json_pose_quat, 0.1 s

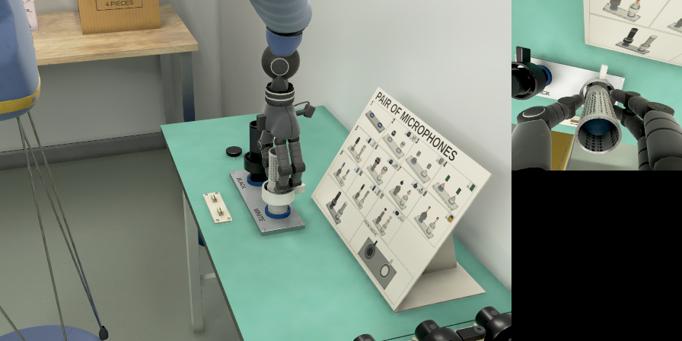R 624 -320 904, -1 0 -100, 6 -100 0, 45, tips 0 -35 177, 15 34 178, -15 33 178. Base. Camera 138 -1417 1576, 32 82 -48, 93 -37 0
{"arm": {"position": [0.624, -0.320, 0.904], "rotation": [0.001, -1.000, -0.030, 0.004], "gripper": 0.045, "thumb": [0.000, -0.035, 0.177], "index": [0.015, 0.034, 0.178], "middle": [-0.015, 0.033, 0.178]}, "base": [0.000, 0.000, 0.000]}

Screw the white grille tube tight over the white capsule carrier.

{"arm": {"position": [0.625, -0.320, 0.903], "rotation": [0.002, -0.999, 0.046, 0.004], "gripper": 0.046, "thumb": [0.000, -0.034, 0.177], "middle": [-0.015, 0.032, 0.178]}}
